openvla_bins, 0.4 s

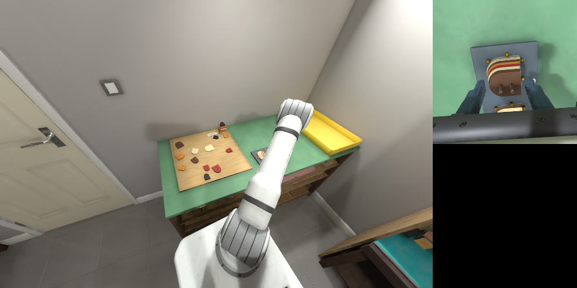R 421 9 976, 0 71 71, 33 67 -67, 61. Base. Head -25 45. Camera 1578, 0 -71 -71

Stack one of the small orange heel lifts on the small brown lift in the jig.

119 113 110 128 128 128 141 128 128 128 128 128
